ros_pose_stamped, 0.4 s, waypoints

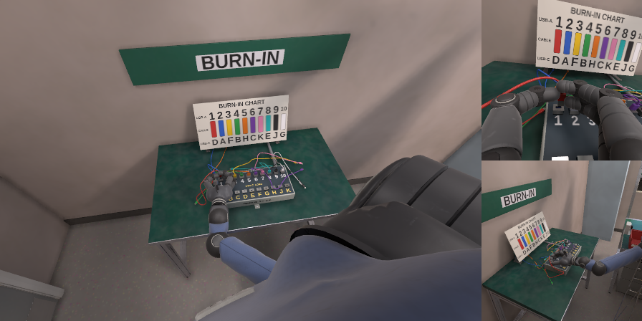R 679 -321 110, 83 -51 -24, -51 -86 8, 0, tips 0 -14 159, 15 0 158, -15 15 162. Base. Head -35 50. Camera 116 -49 953, 52 -37 -77, -57 -82 0
pose: {position: {x: 0.6790, y: -0.3209, z: 0.1096}, orientation: {x: 0.767, y: -0.185, z: 0.584, w: 0.191}}
gripper: {position: 0.0000}
thumb: {thumb_x: 0.0000, thumb_y: -0.0142, thumb_z: 0.1593}
index: {index_x: 0.0152, index_y: 0.0004, index_z: 0.1582}
middle: {middle_x: -0.0152, middle_y: 0.0151, middle_z: 0.1622}
base: {forward: 0.0000, left: 0.0000, turn_left: 0.000}
head: {pan: -0.610, tilt: 0.874}

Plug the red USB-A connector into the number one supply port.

pose: {position: {x: 0.6790, y: -0.3208, z: 0.1096}, orientation: {x: 0.767, y: -0.184, z: 0.584, w: 0.191}}
thumb: {thumb_x: 0.0000, thumb_y: -0.0092, thumb_z: 0.1562}
index: {index_x: 0.0152, index_y: 0.0007, index_z: 0.1584}
middle: {middle_x: -0.0152, middle_y: 0.0071, middle_z: 0.1580}
head: {pan: -0.607, tilt: 0.873}
